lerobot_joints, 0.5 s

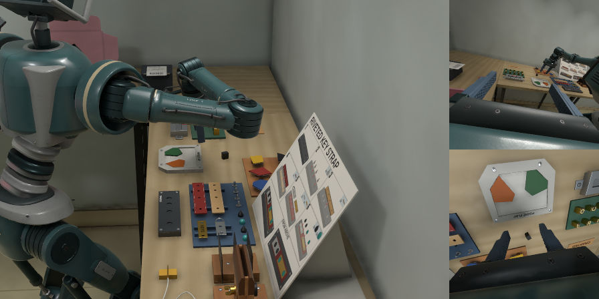R joints 74 53 -74 124 -107 92 -69, 410 -190 98, 20 3 -98, 66 73 16, 61. L joints -20 39 61 117 131 -85 132, 307 377 263, 55 -83 -7, -83 -56 3, 110. Torso joints 319. Base. Camera -1019 -1356 882, 73 55 -41, 60 -80 1
{"right_j1.pos": 73.8, "right_j2.pos": 53.4, "right_j3.pos": -74.0, "right_j4.pos": 124.5, "right_j5.pos": -106.7, "right_j6.pos": 92.1, "right_j7.pos": -68.9, "right_grip.pos": 55, "left_j1.pos": -20.4, "left_j2.pos": 39.4, "left_j3.pos": 60.5, "left_j4.pos": 117.1, "left_j5.pos": 131.3, "left_j6.pos": -84.9, "left_j7.pos": 132.3, "left_grip.pos": 100, "t1.pos": 318.9, "forward.pos": 0.0, "left.pos": 0.0, "turn_left.pos": 0.0}

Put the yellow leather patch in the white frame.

{"right_j1.pos": 76.0, "right_j2.pos": 59.9, "right_j3.pos": -74.2, "right_j4.pos": 104.1, "right_j5.pos": -100.8, "right_j6.pos": 91.2, "right_j7.pos": -105.2, "right_grip.pos": 55, "left_j1.pos": -20.4, "left_j2.pos": 39.5, "left_j3.pos": 60.5, "left_j4.pos": 117.1, "left_j5.pos": 131.3, "left_j6.pos": -84.8, "left_j7.pos": 132.5, "left_grip.pos": 100, "t1.pos": 318.2, "forward.pos": 0.0, "left.pos": 0.0, "turn_left.pos": 0.0}
